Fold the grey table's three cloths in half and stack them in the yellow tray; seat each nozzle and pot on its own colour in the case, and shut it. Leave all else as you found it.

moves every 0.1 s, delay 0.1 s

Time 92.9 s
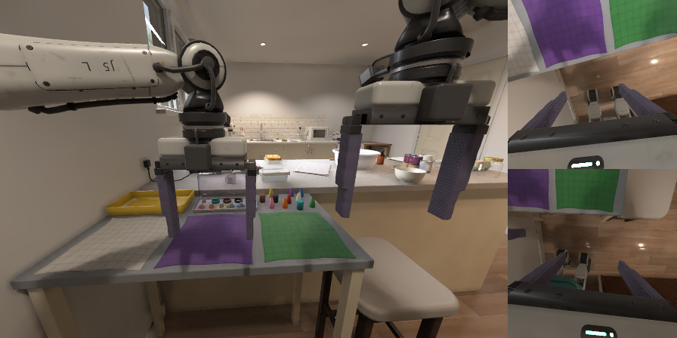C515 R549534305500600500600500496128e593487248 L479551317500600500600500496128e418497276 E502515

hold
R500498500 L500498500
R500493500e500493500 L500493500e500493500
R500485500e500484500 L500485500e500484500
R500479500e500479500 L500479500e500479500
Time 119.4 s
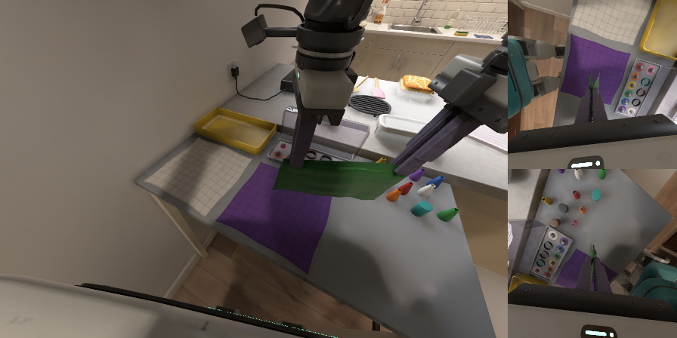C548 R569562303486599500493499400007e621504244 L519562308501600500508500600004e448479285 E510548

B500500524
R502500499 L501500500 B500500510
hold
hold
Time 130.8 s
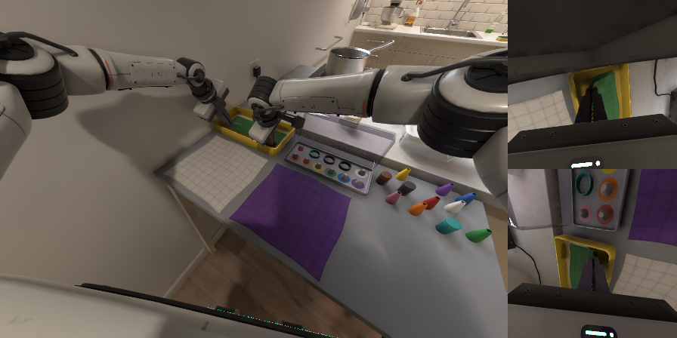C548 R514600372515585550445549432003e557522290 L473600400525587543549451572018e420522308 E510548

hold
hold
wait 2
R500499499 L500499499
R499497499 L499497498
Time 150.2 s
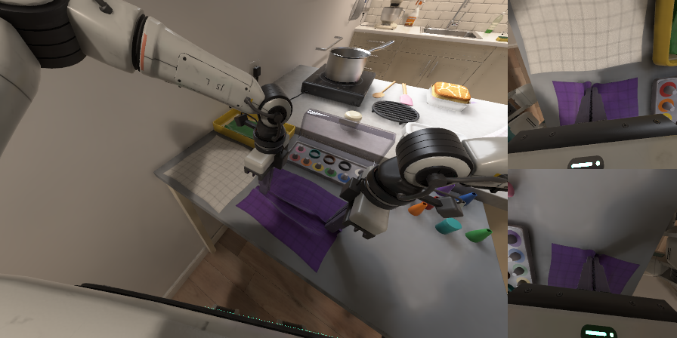C548 R547606293488599508445500417003e620520255 L506606322500600500555500583002e442504305 E510548

R500498499499500500500 L499498500
R500494498 L499494500
R500490499500500499495 L499489500
R500487500 L500486500
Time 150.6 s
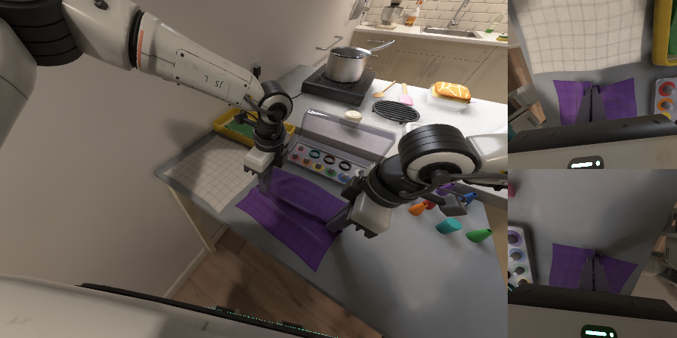C548 R547603293488599508445500417002e620519255 L506603321500600500555500583002e441503304 E510548

R500483500499500500500 L500483500
R500481501 L500480501
R500479501 L500478501
R499477501 L499477501
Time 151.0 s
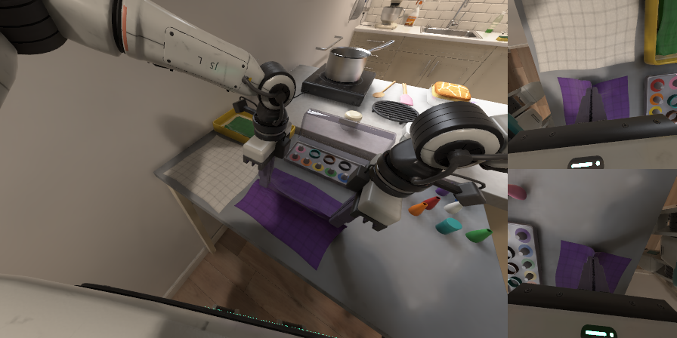C548 R547595293488599507445499417002e620516253 L506595322500600500555500583002e439499302 E510548

R499475501 L499475501
R500474501 L499474501
R500474502e497486496 L500474501e496489493
R500474502 L500474502e497489493
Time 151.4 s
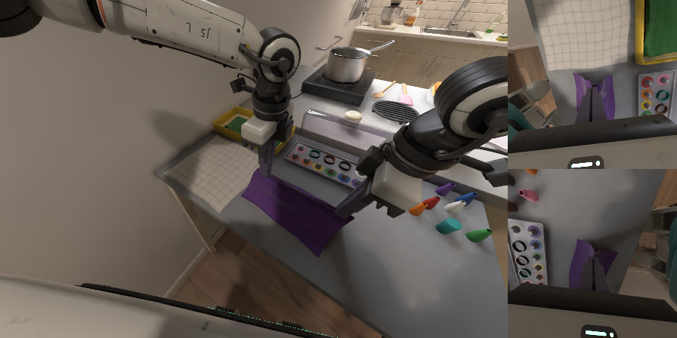C548 R547584294488599507445499417002e620511252 L506584322500600500555500583002e437495300 E510548

R499475503500501499500 L499475503500500499500e496490494
R498475506501501499500 L498476505
R497476508501500499500 L497476507501500499500
R497477510502500499500 L497477509502501499500
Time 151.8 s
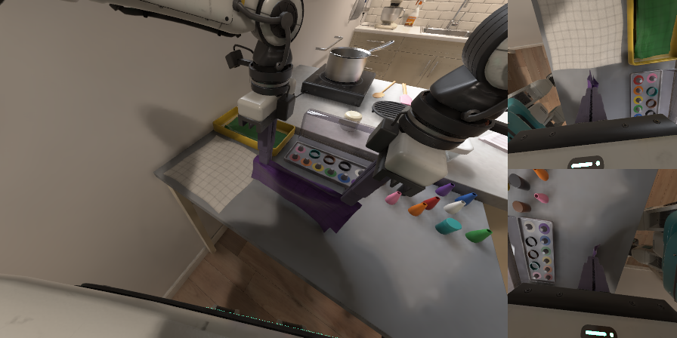C548 R546573296489599508444501417002e618506252 L505573324501600501555499583002e435492298 E510548

R497479510502500498500 L497478511503500499500
R497481511503500498500 L496481510502500499500
R497485509 L497485509502500499500
R498488508502501499500 L498488507502500499500
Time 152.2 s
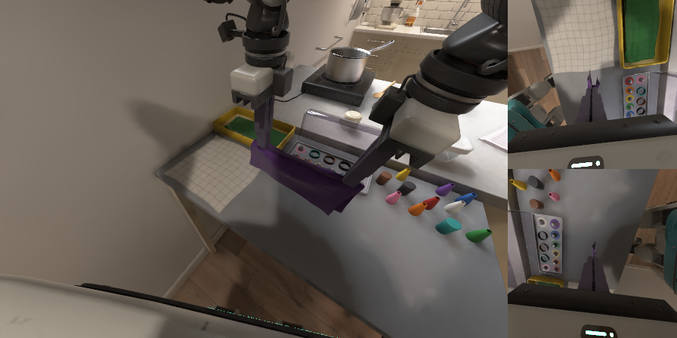C548 R545565300492599511444505417002e614503253 L504565328503600504556495583002e433490296 E510548

R499492505 L498492505
R499495503 L499495504
R500498502 L500498502
hold
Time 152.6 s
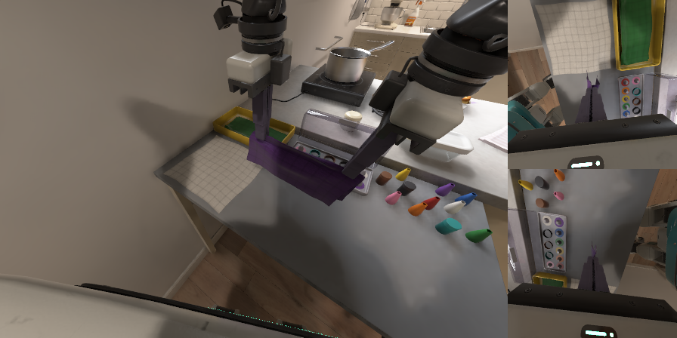C548 R544562302492599513444506418002e613501254 L503562330504600505555494583002e433489296 E510548

hold
hold
hold
hold
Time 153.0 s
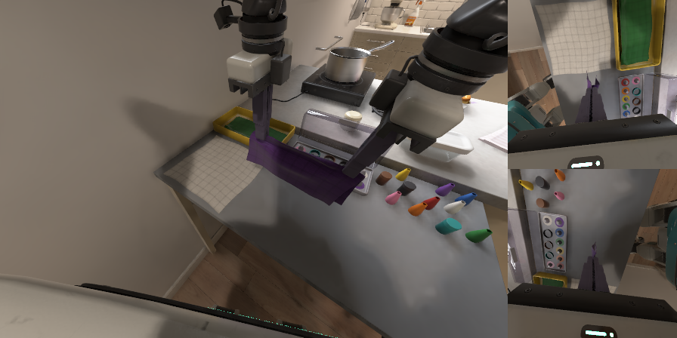C548 R544562302492599513444506418002e613501254 L503562330504600505556494583002e433489296 E510548

hold
hold
hold
hold
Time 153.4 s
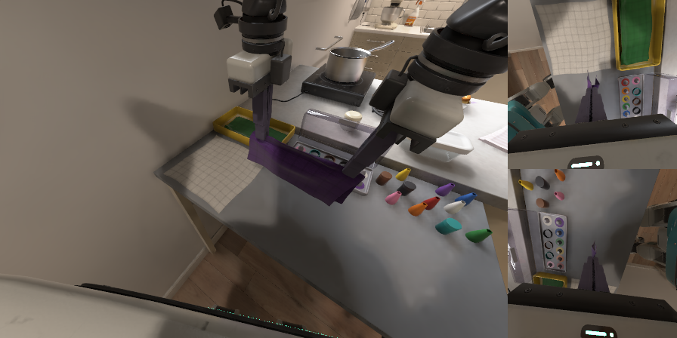C548 R544562302492599513444506418002e613501254 L503562330504600505556494583002e433489296 E510548

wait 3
R499500502501500499500 L499500503501500499500
R498500506 L498499506502500499500
R496499510502500499500 L496499510502500499500
R494499515503501498500 L495499515503500498500
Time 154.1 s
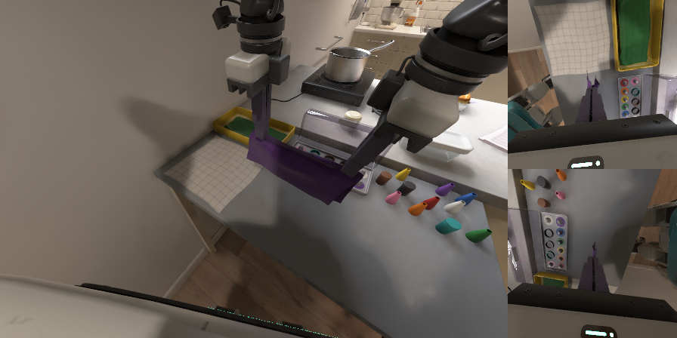C548 R544562304493599514444508418002e612501256 L503562332505600507556492583002e431490296 E510548

R492498520505501497500 L492499520504500497500e491501499
R491498525506501497500 L490498524505500496500e489501498
R490497529506501496500 L490497528506500496500
R489497531506501496500e478491515 L489497531507500496500
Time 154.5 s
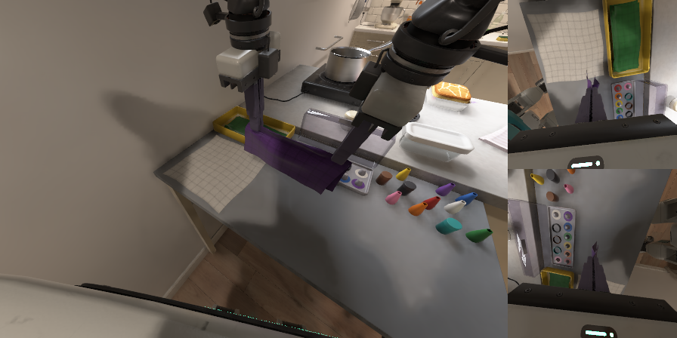C548 R540561313498598520443515419002e605498261 L499561341509599513555484582002e427490296 E510548

R488497532507501496500e478491514 L488497532507500496500
R488497532508501496500e478494514 L488497532507500496500
R489498532507501496500e478496514 L489497532507500496500
R489498532507500496500 L489497532507499496500
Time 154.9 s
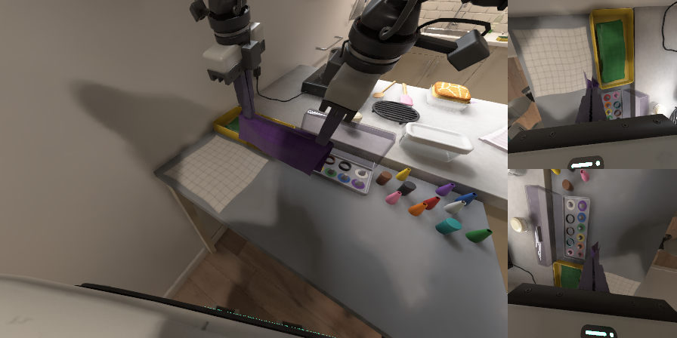C548 R535560327504595530443527422002e595496268 L494560355515596522554473580002e422493296 E510548

R489498532507500496500 L488498532507499496500
R489499532507501497500 L488499532507500496500
R489499533507501497500 L489499532507500496500
R489499532507501497500 L490500532507500497500
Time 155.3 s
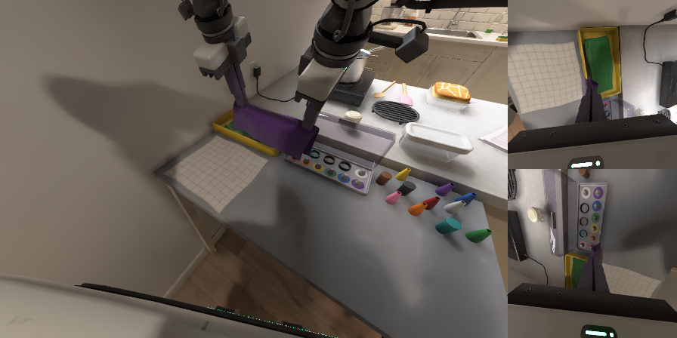C548 R530559341510592538444537426002e585496274 L489559369521593532551462577002e418497298 E510548

R489500532507501497500 L489499532507500497500
R489500532507501497500 L489499532507500497500
R489500532507501496500 L490499532507500496500
R489500532507501496500 L490500532507500496500
